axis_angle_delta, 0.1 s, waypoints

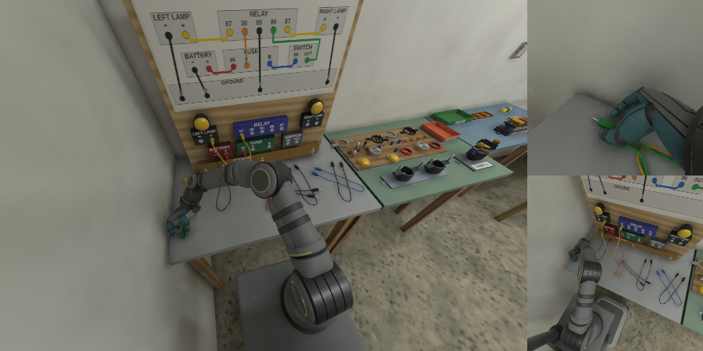R 379 368 15, -47 3 -88, 7 100 0, 17, tips 15 18 104, 13 59 105, 5 37 62. Base. Head -15 48. Camera 15 138 668, 65 -17 -74, -26 -97 0

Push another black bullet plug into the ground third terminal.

position: 0.0 0.0 -0.2; rotation: 0.95 0.22 -0.21 0.2; gripper: 1.3; thumb: -0.5 0.3 0.0; index: 0.0 -0.2 0.0; middle: 0.0 0.0 0.0
base: 0.0 0.0 0.0
head: 0.7 -0.3
